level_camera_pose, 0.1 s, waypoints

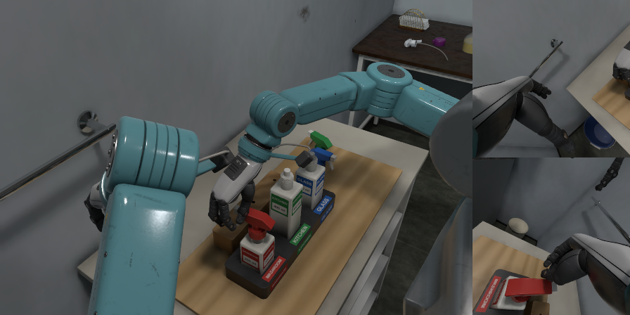R -25 573 533, 0 100 -1, -83 0 -56, 5, tips 16 37 125, 21 57 126, 4 58 126. L -151 406 348, 0 100 0, 76 0 -65, 96, tips 15 12 123, 21 -106 124, 4 -106 125. Base. Camera 764, -2 62 79, 100 4 0
R494643383500600499417500444005t500500500i500500500m500500500 L462602337500600500576500435096t500500500i500500500m500500500 B500500500

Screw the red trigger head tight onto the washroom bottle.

R494643383500600500417500444007t499499499i500501499m500499499 L462601337
